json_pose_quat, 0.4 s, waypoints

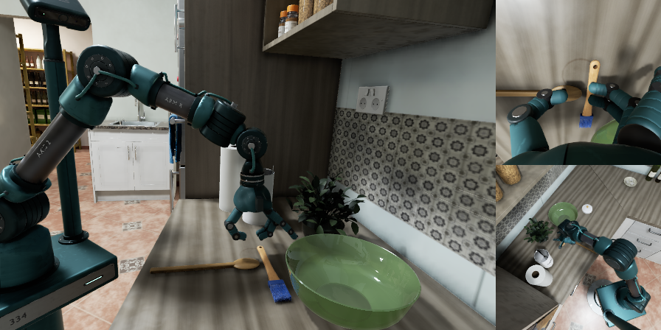R 554 333 50, 6 1 -100, 66 75 4, 29, tips 0 -25 128, 35 102 129, 12 22 131, -12 22 131, -35 102 129. Camera 890 -223 406, -53 81 -24, 83 55 5
{"arm": {"position": [0.554, 0.333, 0.050], "rotation": [0.026, 0.352, 0.936, 0.013], "gripper": 0.029, "thumb": [0.000, -0.025, 0.128], "index": [0.035, 0.102, 0.129], "middle": [0.012, 0.022, 0.131], "ring": [-0.012, 0.022, 0.131], "little": [-0.035, 0.102, 0.129]}}

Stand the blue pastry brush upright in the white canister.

{"arm": {"position": [0.575, 0.356, 0.038], "rotation": [-0.001, 0.381, 0.925, -0.001], "thumb": [0.000, -0.025, 0.129], "little": [-0.035, 0.102, 0.130]}}
